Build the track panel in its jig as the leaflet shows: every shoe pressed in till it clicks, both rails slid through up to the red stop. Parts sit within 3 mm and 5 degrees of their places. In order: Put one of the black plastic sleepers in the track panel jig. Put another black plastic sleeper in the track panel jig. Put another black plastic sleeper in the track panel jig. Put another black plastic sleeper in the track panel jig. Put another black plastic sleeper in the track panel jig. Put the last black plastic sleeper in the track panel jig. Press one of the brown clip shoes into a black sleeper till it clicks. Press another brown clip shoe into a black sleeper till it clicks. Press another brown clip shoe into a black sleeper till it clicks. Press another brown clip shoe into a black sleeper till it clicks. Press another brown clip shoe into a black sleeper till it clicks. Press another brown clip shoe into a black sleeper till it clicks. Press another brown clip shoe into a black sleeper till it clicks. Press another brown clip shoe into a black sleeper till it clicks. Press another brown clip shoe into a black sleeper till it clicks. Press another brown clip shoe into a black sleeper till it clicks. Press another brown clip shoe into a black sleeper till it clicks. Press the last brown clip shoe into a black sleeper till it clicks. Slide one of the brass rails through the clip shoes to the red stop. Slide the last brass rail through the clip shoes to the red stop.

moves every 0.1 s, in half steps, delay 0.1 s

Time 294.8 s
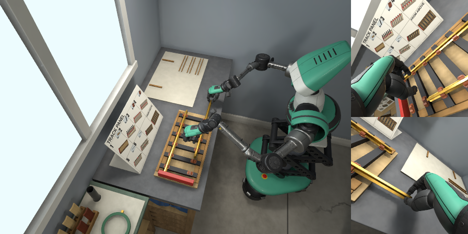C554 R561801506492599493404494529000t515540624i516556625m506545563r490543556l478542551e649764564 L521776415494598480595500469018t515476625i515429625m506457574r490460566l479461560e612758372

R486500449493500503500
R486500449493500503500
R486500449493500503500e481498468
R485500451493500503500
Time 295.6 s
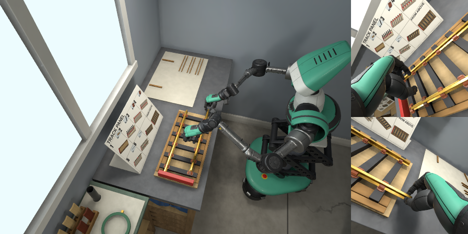C554 R555801486490598485404494529000t515540624i516556625m506545563r490543556l478542551e641765550 L521776415494598480595500469018t515476625i515429625m506457574r490460566l479461560e612758372

R489500456
R490500462496500502500
R491502470496500502500
R493502478496500502500
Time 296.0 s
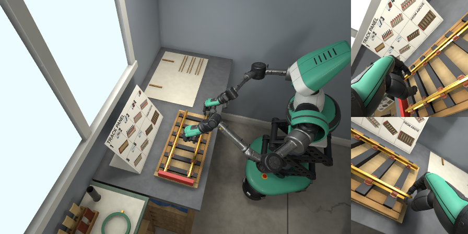C554 R552801477489598481404494528000t515540624i516556625m506545563r490543556l478542551e639766543 L521776415494598480595500469018t515476625i515429625m506457574r490460566l479461560e612758372

R496500485
R498500489
R498502492
hold
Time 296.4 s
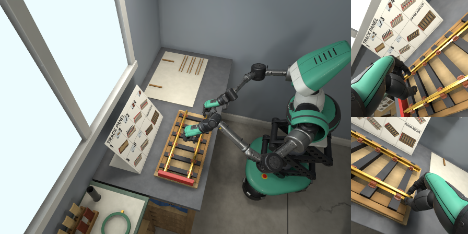C554 R551801475488597480404494529000t514540624i516556625m506545563r490543556l478542551e638766541 L521776415494598480595500469018t515476625i515429625m506457574r490460566l479461560e612758372

hold
R499500494t502506498i501493497
Rt501500500i500499500
R499498494t501499500i500501500
Rt501498500i500501500
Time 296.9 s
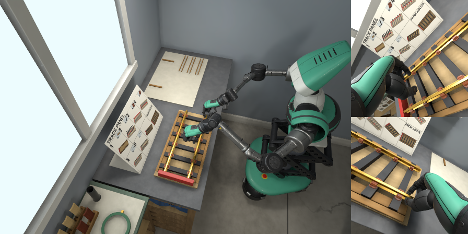C554 R551801474488597480404494529000t513539624i516558626m506545563r490543556l478542551e638766541 L521776415494598480595500469018t515476625i515429625m506457574r490460566l479461560e612758372

R500496500t500498500i500501500e498492503
R502492501t500497500i500502500e498490503
R502484501t500490500i499509499m500498503r500498503l501498502
R503472502t501485500i499515499m500499504r500499503l500499503
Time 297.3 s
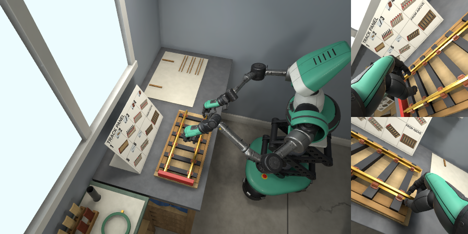C554 R551800474488597480404494528002t514536624i516560626m506545563r490543556l478542551e637765541 L521776415494598480595500469018t515476625i515429625m506457574r490460566l479461560e612758372

R510450507t501482500i499517500m500499507r500498507l501498506
R519428515t501485500i500512500r500500504l500499504
R526410522m500500506r500500502
R529406522i500502500m500500505r500500502l500500502e504458522
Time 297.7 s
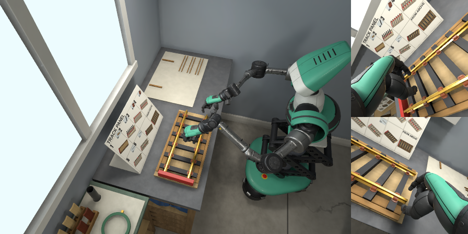C554 R553789476488597480404494529029t515517624i515578625m506544570r490541562l478540556e637762542 L521776415494598480595500469018t515476625i515429625m506457574r490460566l479461560e612758372

R524418519e505460518
R518438512r500500502e504468512
R512468508r500500502l501500501
hold
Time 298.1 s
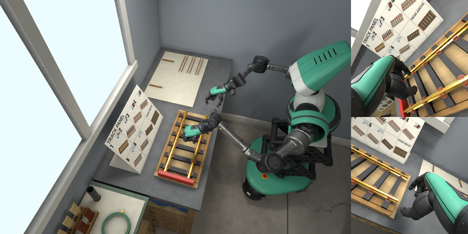C554 R558774479488597480404494529032t515514624i515579625m506544574r490541564l478540558e638754546 L521776415494598480595500469018t515476625i515429625m506457574r490460566l479461560e612758372

Rr500499501l500500501
Rr500499501l500499501
hold
hold
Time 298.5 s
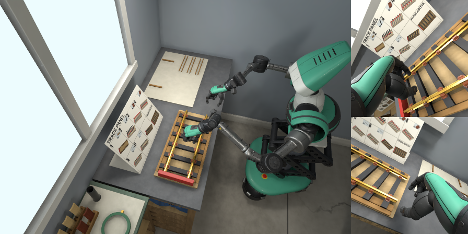C554 R558774480488597480404494529033t515514624i515579625m506544574r490540566l478539559e639754547 L521776415494598480595500469018t515476625i515429625m506457574r490460566l479461560e612758372

hold
hold
hold
hold
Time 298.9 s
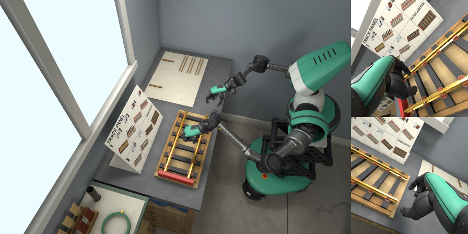C554 R558774480488597480404494529033t515514624i515579625m506544574r490540566l479539560e639754547 L521776415494598480595500469018t515476625i515429625m506457574r490460566l479461560e612758372

hold
hold
hold
hold
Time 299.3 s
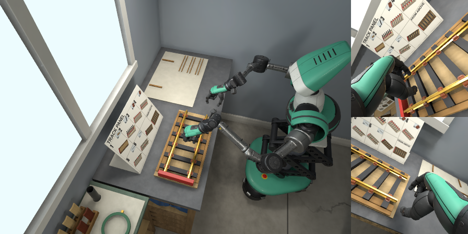C554 R558774480488597480404494529033t515514624i515579625m506544574r490540566l479539560e639754547 L521776415494598480595500469018t515476625i515429625m506457574r490460566l479461560e612758372

done
